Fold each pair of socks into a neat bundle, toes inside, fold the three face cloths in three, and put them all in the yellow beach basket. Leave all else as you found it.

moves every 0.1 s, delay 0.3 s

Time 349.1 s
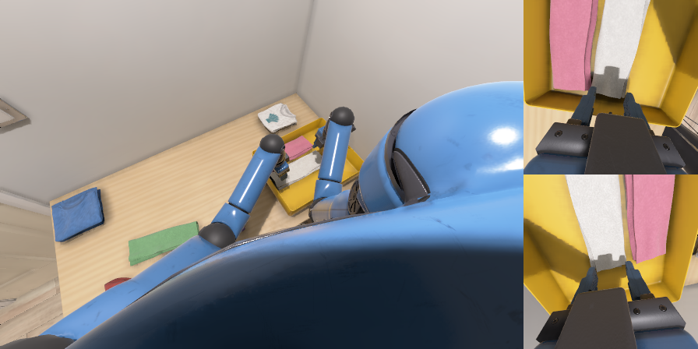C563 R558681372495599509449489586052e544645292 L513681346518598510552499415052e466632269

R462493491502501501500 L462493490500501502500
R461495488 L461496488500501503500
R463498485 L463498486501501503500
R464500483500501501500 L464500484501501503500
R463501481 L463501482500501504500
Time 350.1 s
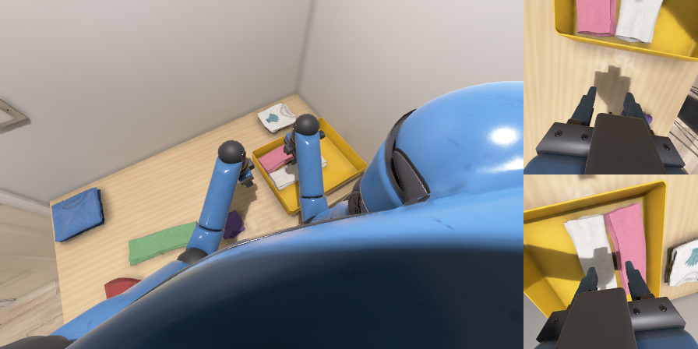C563 R521676359492599513452485586052e537648277 L475675333509599513549507413052e449643251

R457501475499502501500 L456502477501502504500
R456502474499502501500 L456502477500502504500
R457502474 L455502477500501504500
R458502475498501501500 L456502478501501504500
R458502475498502502500 L458502478501502503500
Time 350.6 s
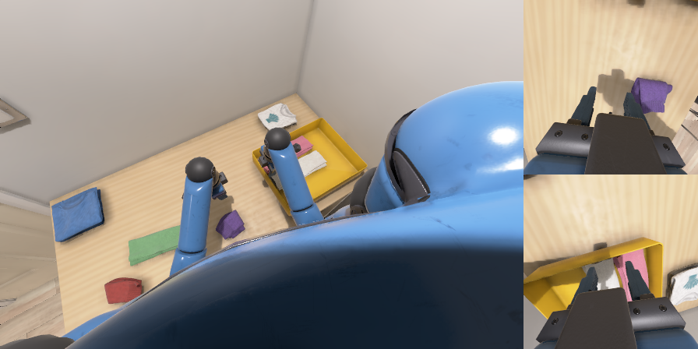C563 R497676345492599512455485588052e537648272 L451676320503599515546512412052e442647236

R459502475498502502500 L459503478500502503500
R462502475498502501500 L461503479499502503500
R463503476498502501500 L463503480
R464504476498502501500 L463504480499502502500
R464505475498502501500 L463505479499502502500
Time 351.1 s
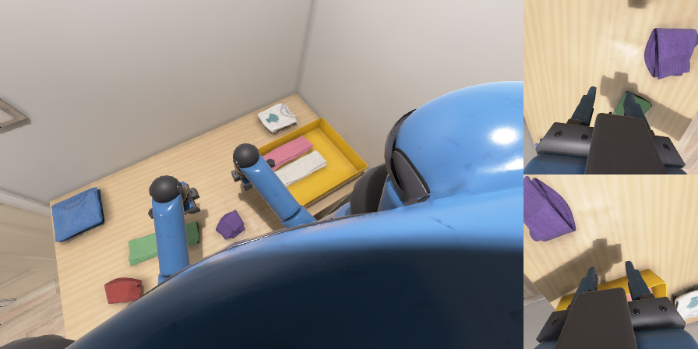C563 R472678329491599510459487590052e534648274 L425678307498599515542515410052e442648224

R464506473498502501500 L463506477498502501500
R464507471497502500500 L464508475498502501500
R463508470496502500500 L464509475497503501500
R464509469497503501500 L464510474497503501500
R466511469497503500500 L465510474497502500500
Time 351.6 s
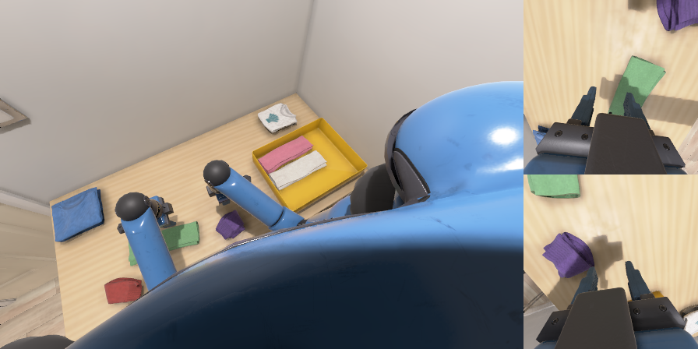C563 R454681316490599508462489592052e526647276 L407680295497599513539514409052e444648220

R467511469496503500500 L467510475496502500500
R469510471496502500500 L470510476496503500500
R472509474497502500500 L472510478497503500500
R477508477497502501500 L476509481497502500500
R481507480497502501500 L480508483497501500500
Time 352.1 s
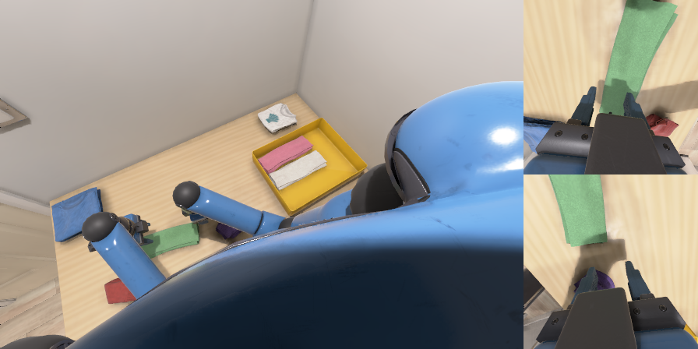C563 R434687297492600501467496594052e514645277 L387686279498600507533508406052e443648222

R486505485 L485506487498501500500
R490503490499501500500 L490503491498501500500
R495502494 L495502495
hold
hold
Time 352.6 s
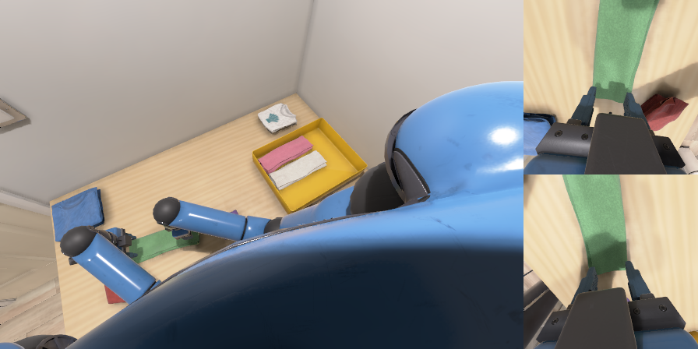C563 R424691287492600498471499596052e507642275 L377690271499600503531503405052e441648224

hold
hold
hold
R499500501
hold
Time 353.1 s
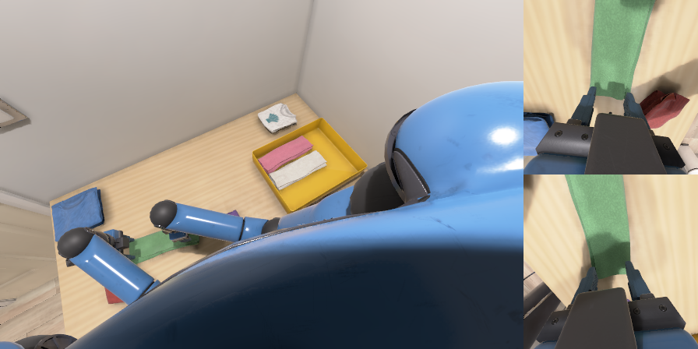C563 R424691286491600498471500596052e507642275 L376690271499600503531503405052e441648224

hold
hold
R501506500501501497500 L500506501499500500500
R501513500501502495500 L500514503498499500500
R500517500501502495500 L499517503498499499500
R500518501501502495500 L499517503498499499500
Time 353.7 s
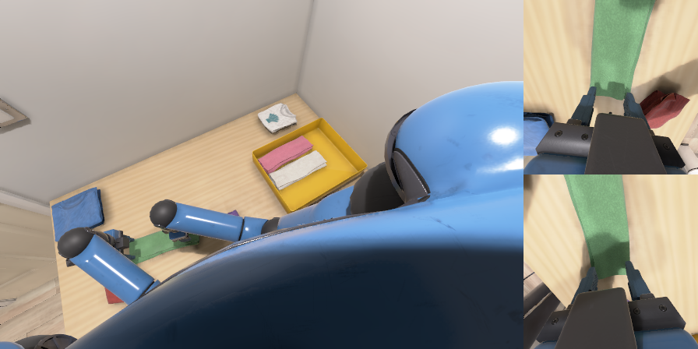C563 R424691287492600498471500596052e506642275 L376691271499600503531503405052e441648224

R501516500501501497500 L499515502
R500512500 L500512500
R501509500 L501509499
R501506500 L501506500
L500504500
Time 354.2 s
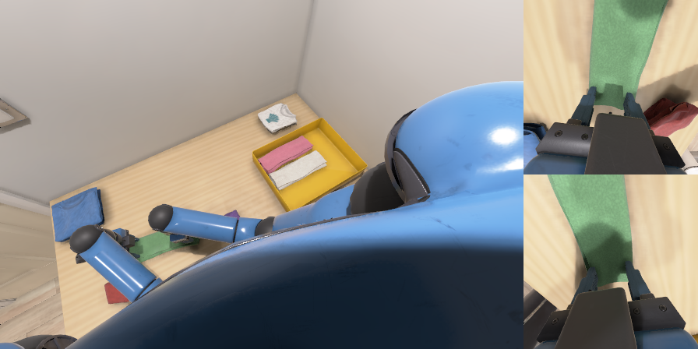C563 R424701287500600500474500596052e503641275 L376700272500600499532499405052e440648225

R501504500
hold
hold
R501503500500500500497 L500502500500500500497
hold
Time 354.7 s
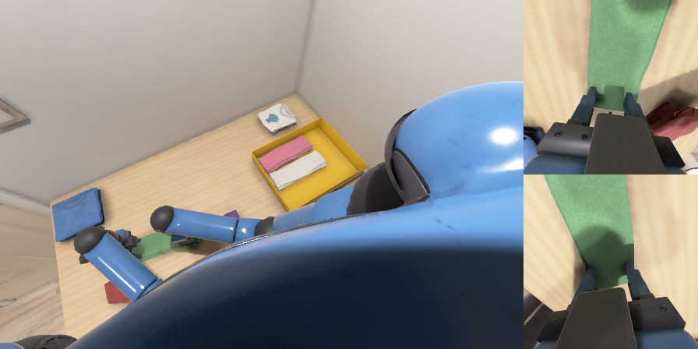C563 R423702287499600500474500597052e502640276 L376702272499600500532500405052e440648225

R501503500500500499500
L500502500499500499500
L500502500499500499497
R501503500500500500497
L500502500500500500497
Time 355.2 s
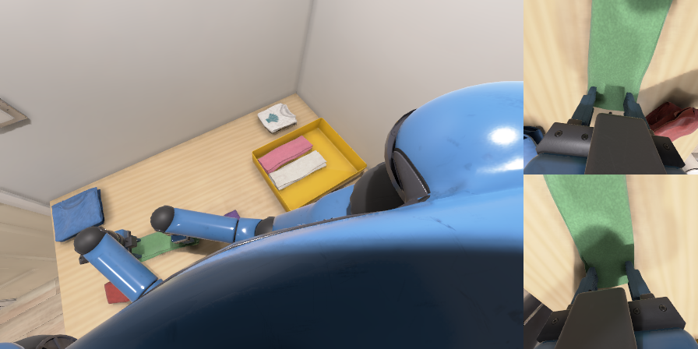C563 R423702287500600500474500597050e502640276 L376702272499600500532500405049e440648225

R501503500500500500497
L500502500500500500497
R501503500500500499497
L500501500500500499497
R501503500500500500497
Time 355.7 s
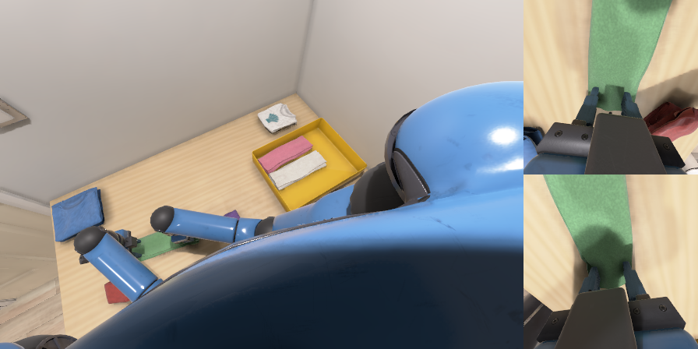C563 R423702287499600500474500597044e503641276 L376702272499600500532500405041e440648225

L500502501500500500497
R501503500500500500497
L500501500500500500497
R501503500500500499497
L500502500500500500497
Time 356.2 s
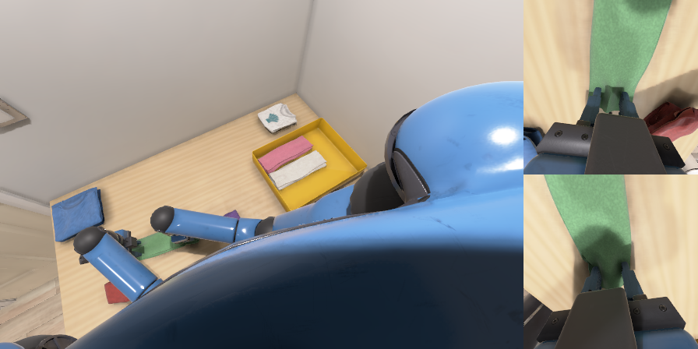C563 R423702287499600500474500597036e503641276 L376702272500600500532500405035e440648225

R501503500500500500497
L500501500500500500497
R501503500500500499497
L500501501500500499497
R501503500500500500497
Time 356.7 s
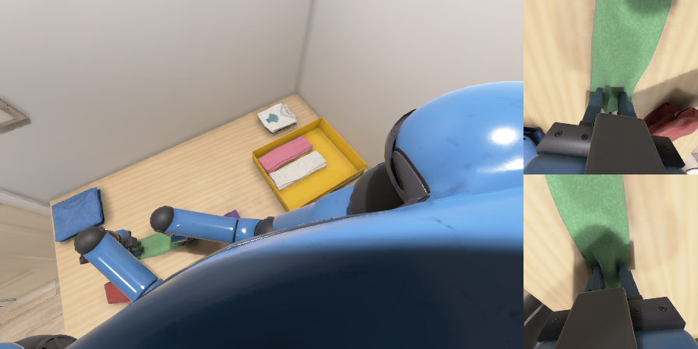C563 R423702287499600500474500597031e503641276 L376702272499600500532500405028e440648224

L500502500500500500497
R501503500500500500497
L500501500500500500497
R501503500500500499497
L499502501500500500497
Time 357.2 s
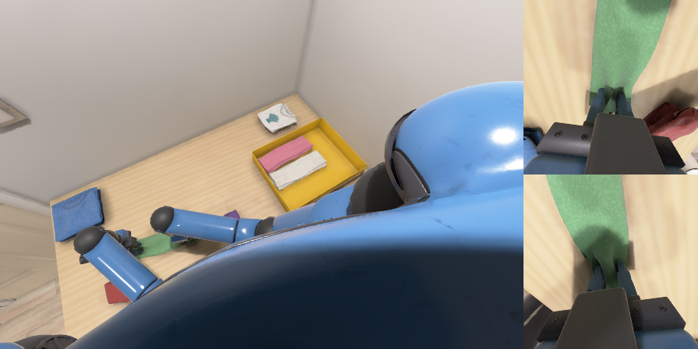C563 R423702287499600500474499597025e503641276 L376702272500600500532500405023e440648225

R501503501500500500497
L500501501500500500497
R501503500500500499497
L500502500500500500497
R501504501500500500497
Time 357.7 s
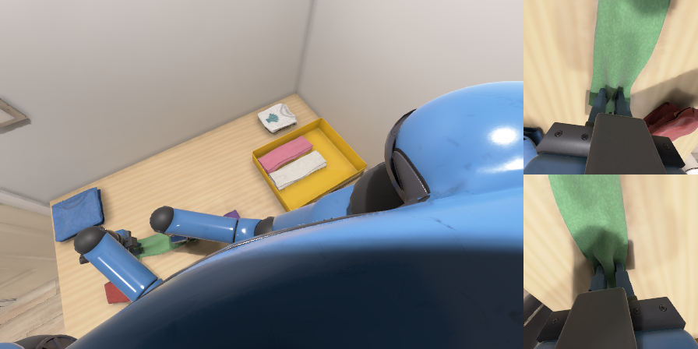C563 R423702287499600500474499597021e503641276 L376702272500600500532500405018e440648225

hold
R502503501
hold
R502504501500500499497
hold
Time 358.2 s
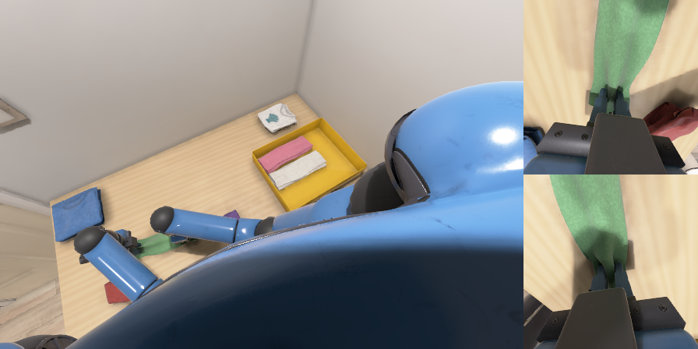C563 R423702287499600500474499597018e503641276 L376702272500600500532500405017e440648225

hold
R502496502500500500500 L500495501501500500500
R502487503500499502500 L500486503
R503479504501499503497 L501479504502501501497
R503474505501499504500 L503473505503502501500
R504472506501499504500 L505471505503501501500
R505472507502499504500 L505471506503501501500
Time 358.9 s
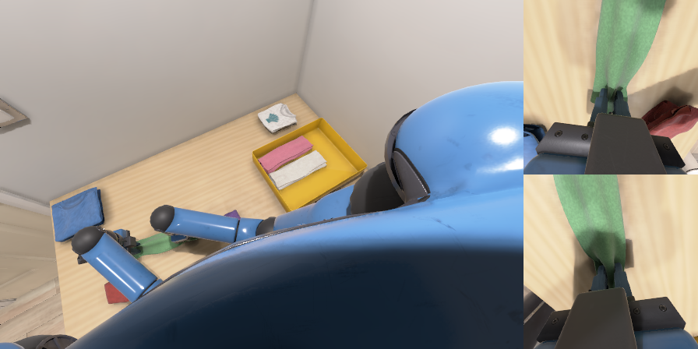C563 R424696288497600501473498596016e505642275 L376696273499600502531502405016e440648224

R505475508502499503497 L505475506503501501497
R507480509502499502500 L506480507503500501500
R510484511503499501500 L511484509503500500500
R515487513503498500500 L516487511503499500500
R522489517503498500500 L523489514503498501500
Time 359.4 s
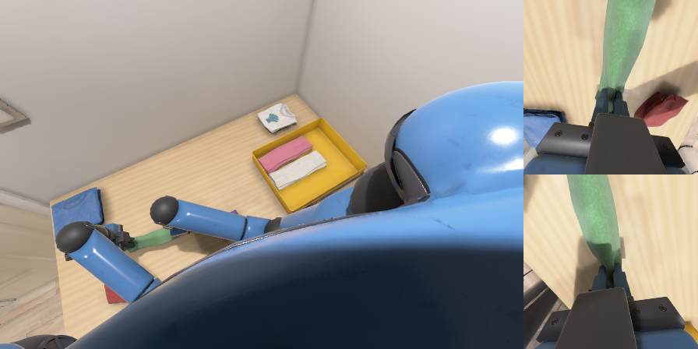C563 R426683291490599503472494596015e509643276 L379683276497600507530508405013e440648224

R528490521503498500500 L530490517503498501500
R534490525503497500500 L535490520503498501500
R538491527503497500500 L539491523503497500500
R541492529503497499500 L543492524503497500500
R543493530503497499500 L546493525503497500500
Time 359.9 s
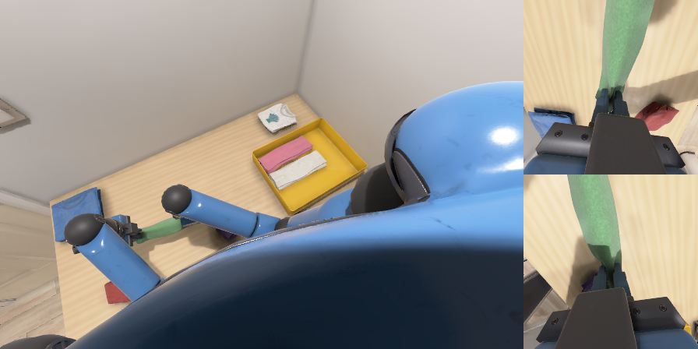C563 R438676301489599508468489594015e519646276 L391676284495599512532513406013e444648221

R544494529503497499500 L546494525503496499500
R544495528503497498500 L546495524502496499500
R543497527503498498500 L545497523502497499500
R541499526502498499500 L543498522501497499500
R540499524502498499500 L542499521501497499500
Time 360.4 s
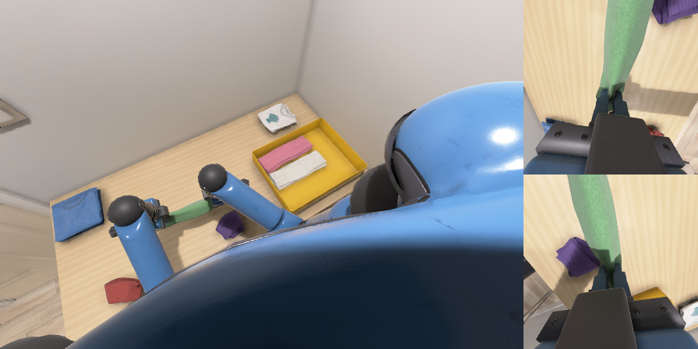C563 R464672319489599513462484591015e532648274 L418672298493598517539518410013e443648220

R540500523502498499500 L542500520501498498500
R542500524502497499500 L544500521500498498500
R544500525502497499500 L546501522499497498500
R546500525502498499500 L548501522499497498500
R546500525502498499500 L548500522499498497500
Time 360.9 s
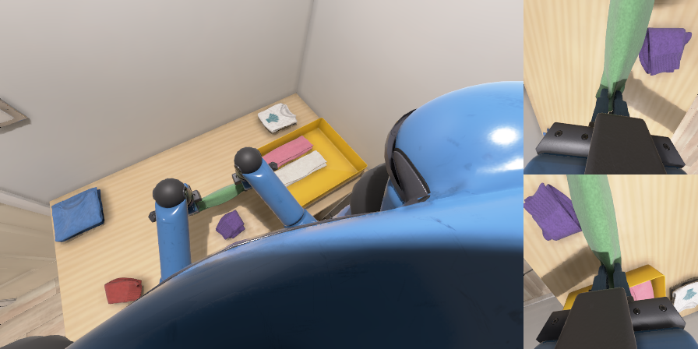C563 R484672331489598515458482589015e540648269 L439671309494598518543519412013e442648228

R545500525502497499500 L547500521500498497500
R544500524 L546500520500497497500
R541500523501498499500 L543500519499498497500
R537500521501498499500 L540500518499498498500
R533500518501498499500 L535500516499498498500
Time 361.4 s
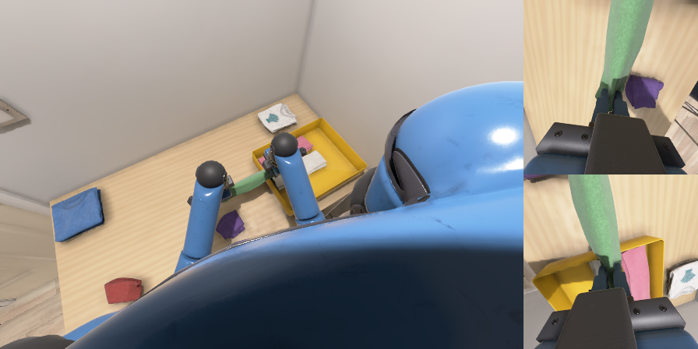C563 R512672346489598517453480586015e540648267 L468672322496599516548516414013e448646242

R528500515 L530499513499499498500
R522500511501499499500 L523499510499499498500
R515499508 L515500507
R507499504 L508500503
L502499501
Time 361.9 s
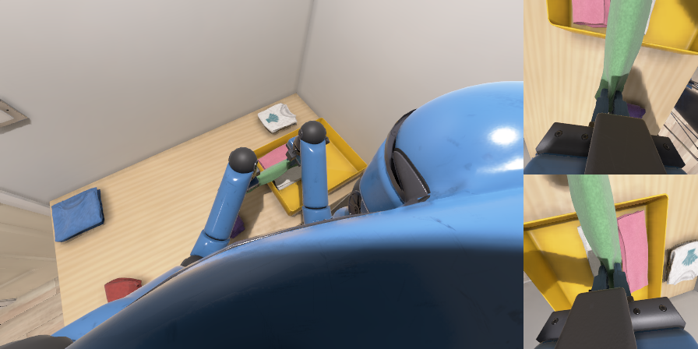C563 R528672355489598517451479585015e538648272 L485671329499599514551513415013e455642253

hold
hold
B499500500
B493496500
B483490500
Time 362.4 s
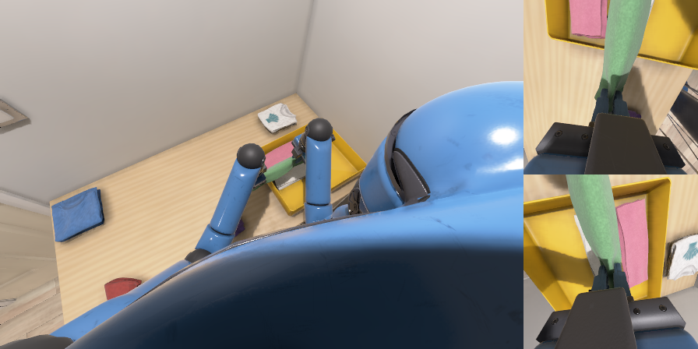C563 R531672356489598518450479584015e539648273 L488671331499599514551512415013e457641255

B474484500
R505498497 B470482500
B471482501
B477486501
B488493500
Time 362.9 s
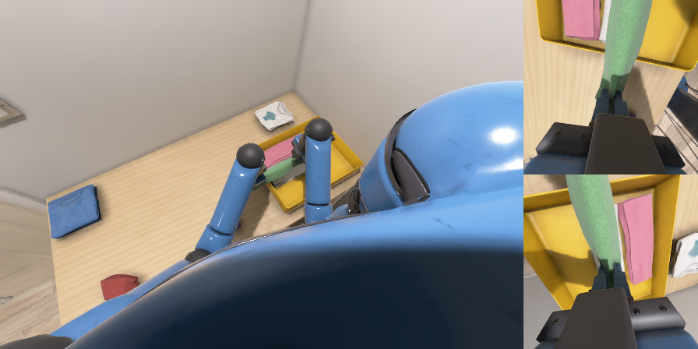C563 R531672356489598518450479584015e539648273 L488671330500599514551512415013e457641254

B497495500
L495502503499499499497 B498488500
B495477500
B493468500
B492463500
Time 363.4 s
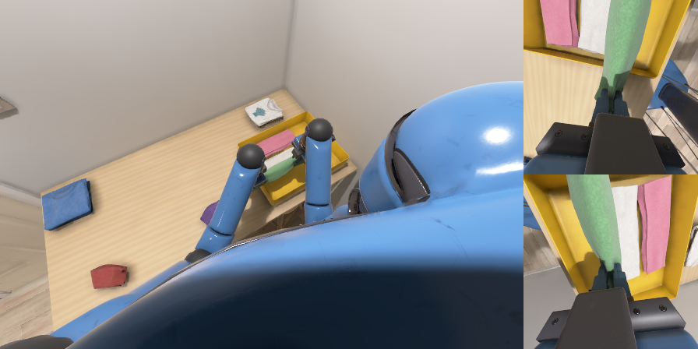C563 R532671356490598518450479584015e541648273 L489672331500599513552511415013e459641255

B491463500
B492469500
B495479500
B498490500
hold
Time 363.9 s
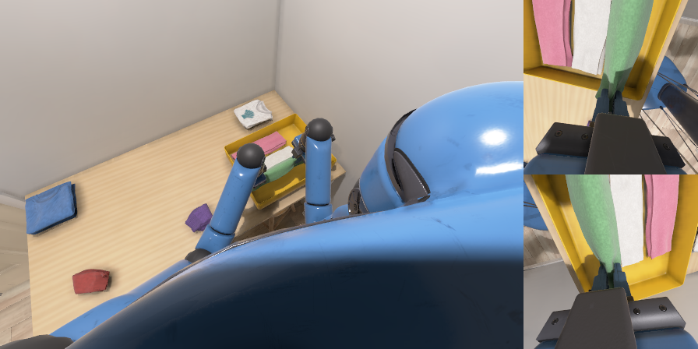C563 R530672356489598518450479584015e538648274 L487671331499599513552512415012e456641255

hold
hold
hold
hold
hold
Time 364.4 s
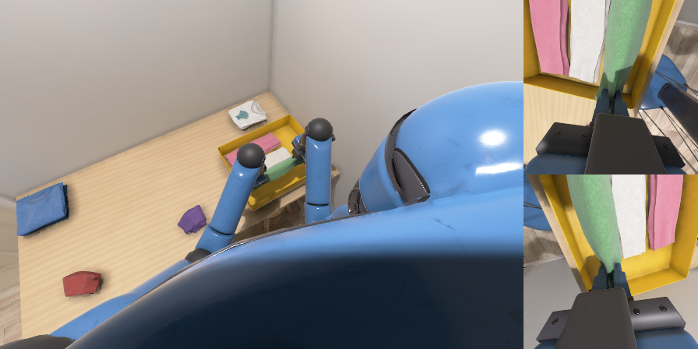C563 R531671356489598518450479584015e539648274 L488672331500599513552512415012e457641255

hold
hold
R500504499499500499500 L500504499
R501510499498500499500 L500510499499500500500
R501515500497500498500 L501515499497500499500
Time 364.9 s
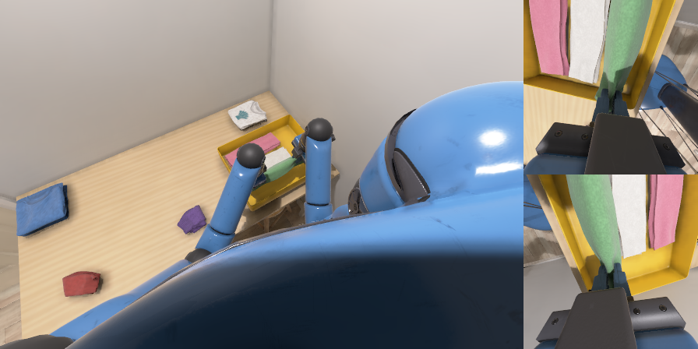C563 R531672356489598518450479584015e539648273 L488672330499599513552512415012e456641255

R501519500496499497500 L501519499497500499500
R500521500496499497500 L500522499497500499500
R500523499495500497500 L499523499497500499500
R501523499495500497500 L500523499497500499500
R501522499495500497500 L501523498497500499500
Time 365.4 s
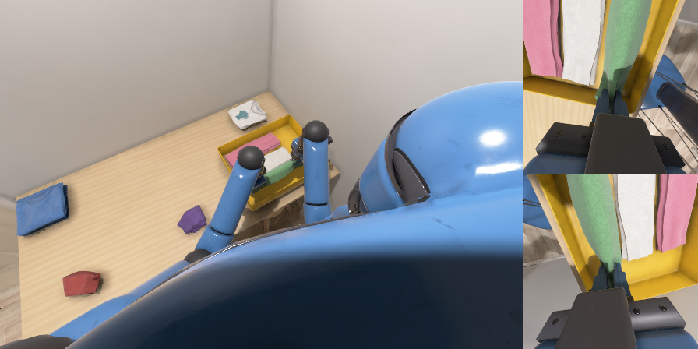C563 R531681356493599511449487585015e538648274 L488681330500600509552507415012e456641254

R501521499495500497500 L501521498497500499500
R501518500496499497500 L500518499497500499500
R501514500497499498500 L500514500498500499500
R500510499498500499500 L500510499499500499500
hold
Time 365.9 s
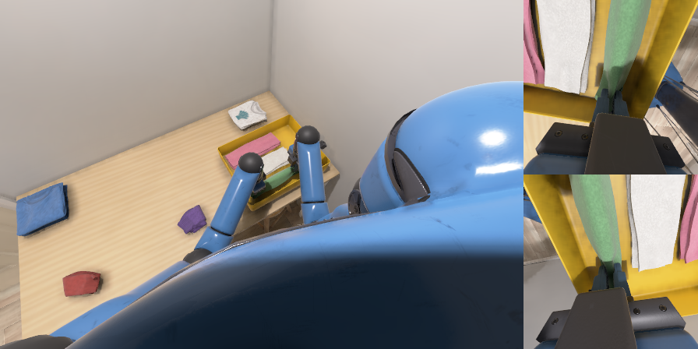C563 R531692356498600503449497586015e538648276 L488692329502600504552502414012e455641255

R500501499500500499500 L500501499
hold
hold
hold
hold
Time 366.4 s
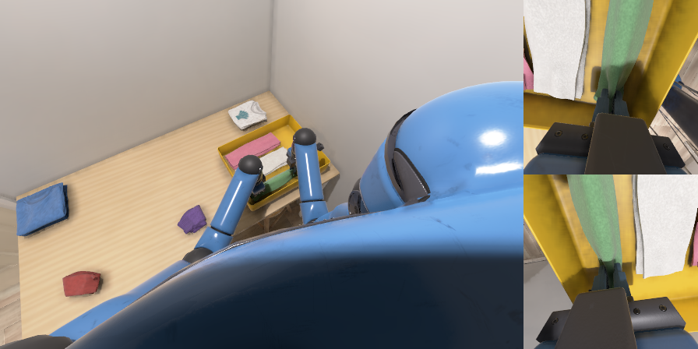C563 R532696355500600500448500586014e538648276 L488696329503600502552500414012e455641255

R501499500
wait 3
R500500501500500500538 L499500500500500500540
hold
R500500500
hold
hold
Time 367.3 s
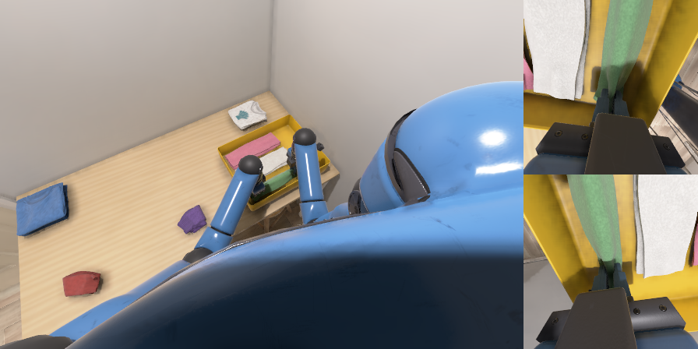C563 R532696356500600500448500586014e538648277 L488696329503600502552501414012e455641255

hold
hold
hold
L501500500
R500501500 L501501500
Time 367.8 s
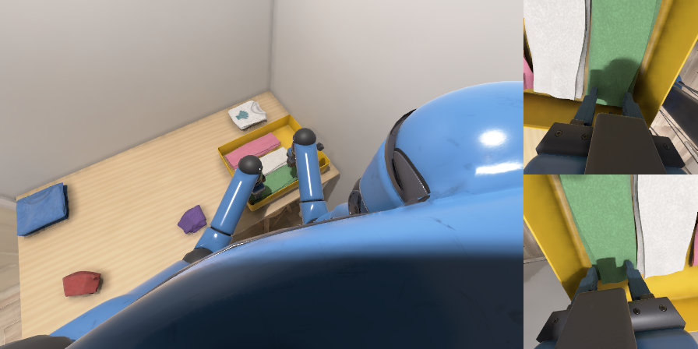C563 R532696356500600500448500586052e538648277 L488696329503600502552500414052e455641255

L500501500
R500501499
L500501500
hold
R500500500
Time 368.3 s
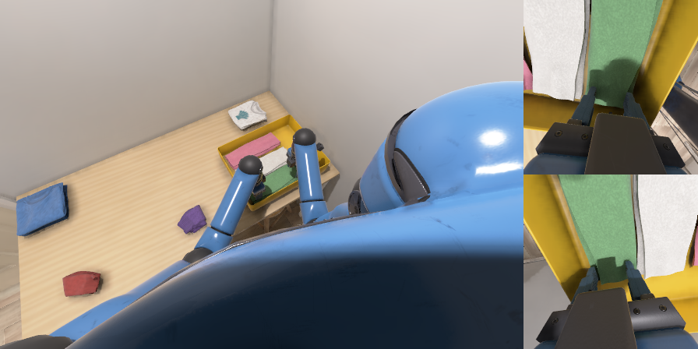C563 R532696355500600500448500586052e538648276 L488696329503600502552500414052e455641255

hold
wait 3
R500491500501500501500 L500491500
R500482500502500502500 L499482500501500501500
R500476501504500502500 L499476500
R500473501504500502500 L500473500502500501500
